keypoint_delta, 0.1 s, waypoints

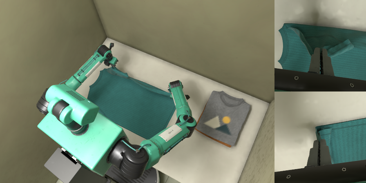R 64 1710 770, 7 99 12, -50 14 -85, 2. L -385 1581 985, 6 99 10, 87 0 -50, 3. Base. Camera 1792, -12 89 43, 99 13 0

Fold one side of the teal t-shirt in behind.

R497503493497501495502500503 L485509476496500502504500498
